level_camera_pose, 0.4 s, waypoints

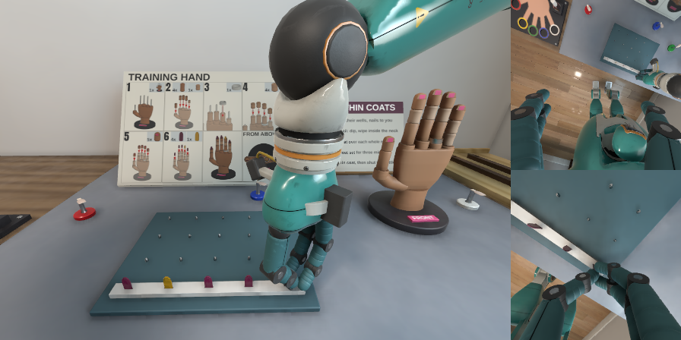R 46 222 188, 0 100 0, 75 0 66, 0, tips 0 -4 145, 12 6 146, -12 5 146. L -190 -145 101, 0 100 0, 94 0 34, 126, tips 0 75 145, 12 -74 147, -12 -74 147. Base. Head -20 24. Camera 260, 0 41 91, 100 0 0
R512555297500600500575500566000t500500500i500500500m500500500 L452464275500600500594500534126t500500500i500500500m500500500 B500500500 E500500

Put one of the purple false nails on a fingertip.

R512554297500600500575500566000t500507497i500494497m500494497
